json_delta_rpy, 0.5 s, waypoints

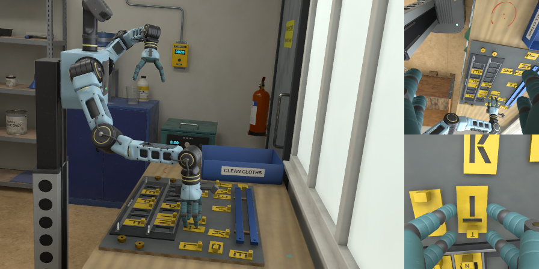R 476 -525 46, 10 -3 -99, -25 -97 0, 34, tips 19 -25 131, 19 25 131, -19 25 131, -19 -26 131. L 302 140 444, -1 -34 -94, 100 0 -1, 112, tips 19 66 131, 19 -66 131, -19 -66 131, -19 66 131. Base. Camera 330 -1806 652, 12 97 -23, 99 -10 7

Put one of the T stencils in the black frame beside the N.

{"right": {"position": {"x": -0.1, "y": -0.3, "z": -11.0}, "rotation": {"roll": 0.2, "pitch": -0.2, "yaw": 0.0}, "grip": 0.27, "thumb": {"thumb_x": 0.0, "thumb_y": 2.7, "thumb_z": -0.1}, "index": {"index_x": 0.0, "index_y": -1.2, "index_z": 0.0}, "middle": {"middle_x": 0.0, "middle_y": -2.2, "middle_z": 0.0}, "ring": {"ring_x": 0.0, "ring_y": 3.2, "ring_z": 0.0}}, "left": {"position": {"x": -0.4, "y": 0.3, "z": 0.1}}, "base": {"forward": -0.3, "left": -0.5, "turn_left": 0.0}}
